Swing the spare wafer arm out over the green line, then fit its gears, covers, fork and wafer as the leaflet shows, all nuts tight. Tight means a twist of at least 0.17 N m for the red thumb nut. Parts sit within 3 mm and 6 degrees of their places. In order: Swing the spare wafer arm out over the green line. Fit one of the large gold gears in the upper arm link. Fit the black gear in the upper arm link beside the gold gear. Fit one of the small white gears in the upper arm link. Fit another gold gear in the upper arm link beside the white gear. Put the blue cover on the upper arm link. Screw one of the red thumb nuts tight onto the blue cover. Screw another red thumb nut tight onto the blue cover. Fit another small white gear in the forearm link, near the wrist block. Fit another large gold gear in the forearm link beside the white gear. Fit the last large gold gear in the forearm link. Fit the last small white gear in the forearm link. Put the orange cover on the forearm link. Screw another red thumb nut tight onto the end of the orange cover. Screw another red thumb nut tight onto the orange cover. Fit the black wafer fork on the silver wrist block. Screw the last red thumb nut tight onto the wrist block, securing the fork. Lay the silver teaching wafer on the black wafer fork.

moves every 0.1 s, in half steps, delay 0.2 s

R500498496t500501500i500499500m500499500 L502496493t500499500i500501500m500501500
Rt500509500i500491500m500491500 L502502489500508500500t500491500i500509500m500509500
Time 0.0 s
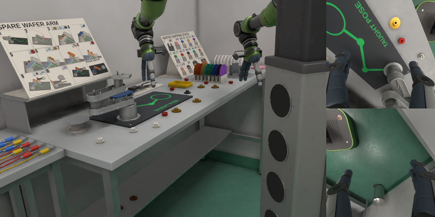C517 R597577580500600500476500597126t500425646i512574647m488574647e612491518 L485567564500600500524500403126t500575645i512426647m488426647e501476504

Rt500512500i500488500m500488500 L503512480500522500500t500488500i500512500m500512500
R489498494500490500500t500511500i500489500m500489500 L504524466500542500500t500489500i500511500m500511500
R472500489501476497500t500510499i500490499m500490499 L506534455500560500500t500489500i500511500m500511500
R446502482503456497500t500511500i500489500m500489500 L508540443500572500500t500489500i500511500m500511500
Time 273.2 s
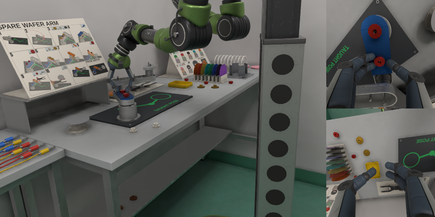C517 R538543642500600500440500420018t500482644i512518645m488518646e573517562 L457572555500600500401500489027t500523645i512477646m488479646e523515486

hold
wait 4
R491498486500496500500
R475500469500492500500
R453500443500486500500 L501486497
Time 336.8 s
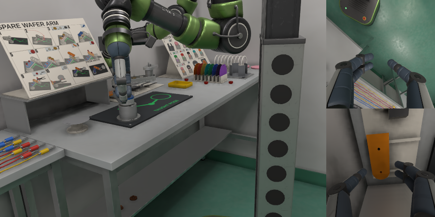C517 R429583636500600500582500442063t500460646i512539647m488539646e520505592 L477543420500600501511501401031t500525645i512476646m488476646e549517472

R499540498
R499546498
R502542499
R504536499
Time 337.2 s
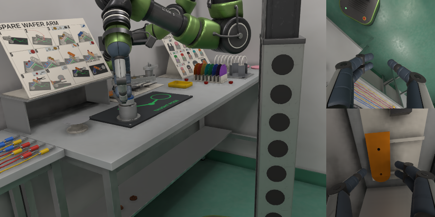C517 R429589636500600500582500442063t500460646i512539647m488539646e518503593 L477543420500600501511501401031t500525645i512476646m488476646e549517472

R502526499
R503518501
hold
hold
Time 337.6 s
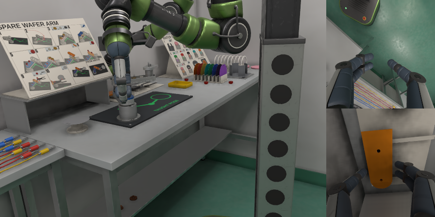C517 R429594636500600500582500442063t500460646i512539647m488539646e515501594 L477543420500600501511501401031t500525645i512476646m488476646e549517472

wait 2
Rt500504500i500496500m500496500
Rt500505500i500495500m500495500
Ri500495500m500495500
Rt500505500i500495500m500495500
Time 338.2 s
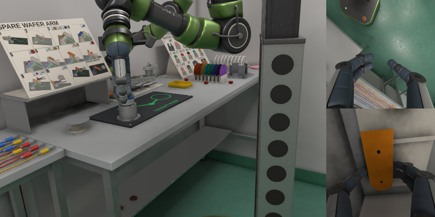C517 R429595636500600500582500442059t500462646i512538647m488538647e515501595 L477543420500600501511501401031t500525645i512476646m488476646e549517472

Rt500501500i500495500m500495500
Rt500502499i500499500m500499500
Rt500507498i500496499m500496499
Rt500512498i500493499m500494499
R502496499t500512498i500492499m500492499
